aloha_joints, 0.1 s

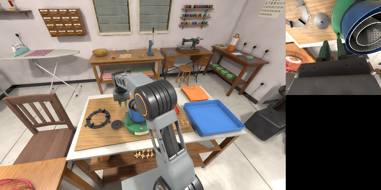R joints -12 28 86 1 67 20, 547 105 241, -1 1 -100, -14 -99 -1, 22. Torso joints 506. Base. Camera 21 140 744, 73 -24 -64, -31 -95 0
[-0.206, 0.481, 1.504, 0.018, 1.162, 0.341, 0.24, 0.506, 0.000, 0.000, 0.000]

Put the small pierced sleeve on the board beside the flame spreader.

[-0.103, 0.418, 1.573, 0.015, 1.162, 0.239, 0.24, 0.506, 0.000, 0.000, 0.000]
